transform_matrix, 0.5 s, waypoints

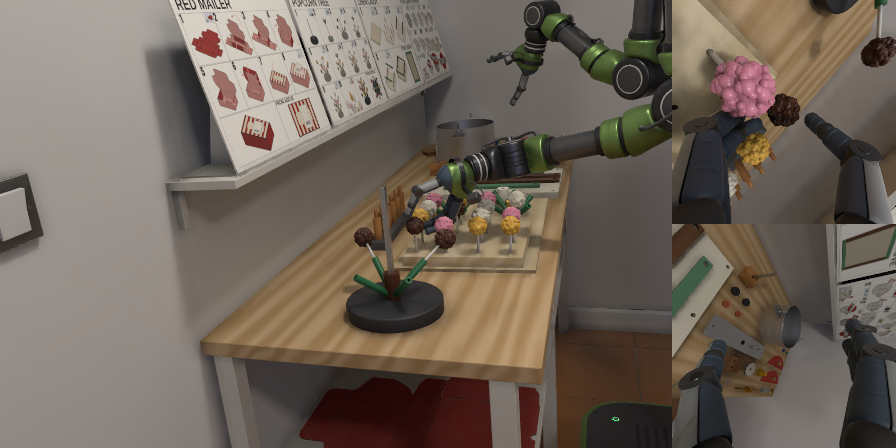R 458 -506 308, 68 -52 -52, 41 -31 86, 126, tips 0 -75 146, 12 74 147, -12 74 147. L 547 234 105, 70 25 -67, 45 57 69, 46, tips 0 32 145, 12 -32 147, -12 -32 147. Base. Camera 191 1496 507, 38 -88 -29, -92 -36 -12
right matrix: 0.607 0.409 0.681 0.458 0.794 -0.314 -0.520 -0.506 0.002 0.857 -0.516 0.308; gripper: 0.126; thumb: 0.000 -0.075 0.146; index: 0.012 0.074 0.147; middle: -0.012 0.074 0.147
left matrix: -0.556 0.449 0.700 0.547 0.780 0.572 0.253 0.234 -0.287 0.686 -0.668 0.105; gripper: 0.046; thumb: 0.000 0.032 0.145; index: 0.012 -0.032 0.147; middle: -0.012 -0.032 0.147
base: 0.000 0.000 0.000

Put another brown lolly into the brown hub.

right matrix: 0.607 0.409 0.681 0.458 0.794 -0.315 -0.519 -0.506 0.002 0.856 -0.517 0.308
left matrix: -0.556 0.449 0.699 0.554 0.780 0.572 0.253 0.241 -0.286 0.686 -0.669 0.095; gripper: 0.034; thumb: 0.000 0.025 0.145; index: 0.012 -0.023 0.146; middle: -0.012 -0.025 0.146
